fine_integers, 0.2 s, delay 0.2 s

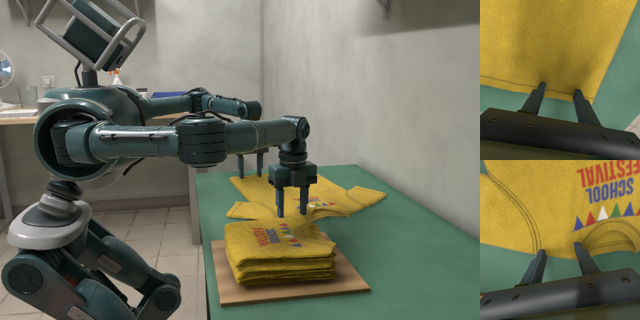R 532 -175 821, 0 0 -100, 98 20 0, 50. L 467 159 821, 0 0 -100, -98 -19 0, 50. Base. Camera 322 -1084 1200, 9 96 -26, 100 -9 -2
53159,-17525,82057,-19886,-24292,18,5032,46744,15907,82080,-24236,19983,17,4997,0,0,0

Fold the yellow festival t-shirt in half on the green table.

53160,-17530,81668,-19879,-24289,13,5032,46787,15899,81711,-24231,19978,10,4997,-24,4,0
